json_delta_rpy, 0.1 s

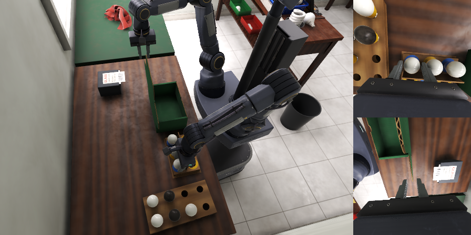R 434 -225 240, -1 0 -100, 99 -17 -1, 25. L 453 269 67, 20 -3 -98, -15 -99 0, 51. Camera 636 579 944, -25 -50 -83, -92 38 5

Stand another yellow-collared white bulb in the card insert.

{"left": {"position": {"x": 0.8, "y": 3.2, "z": 19.7}}}
